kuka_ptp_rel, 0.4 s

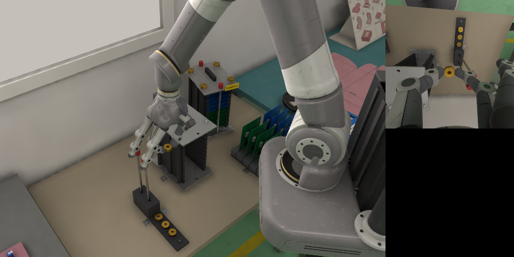R joints 18 19 -10 130 3 35 -94, 425 -168 1056, 4 4 -100, 68 73 6, 22, tips 0 -25 176, 30 106 171, 0 21 178, -30 106 171. Torso joints 909. Base. Camera 265 623 1826, 8 -75 -66, -99 -12 1

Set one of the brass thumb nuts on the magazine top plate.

PTP_REL {A1 8.29, A2 5.72, A3 -0.70, A4 -14.60, A5 -2.91, A6 11.07, A7 -10.72}
GRIP(7.4)
